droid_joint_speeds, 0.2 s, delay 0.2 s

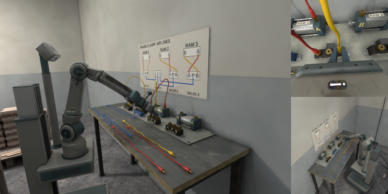R joints 30 10 20 117 59 17 -77, 615 -41 79, 72 18 -67, 24 -97 0, 13. Torso joints 289. Base. Camera 242 -1088 429, 27 94 -20, 96 -29 -4

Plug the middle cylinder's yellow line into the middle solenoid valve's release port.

[0.00, 0.00, 0.00, 0.00, 0.00, 0.00, 0.00, 0.79, 0.000, 0.000, 0.000, 0.00]
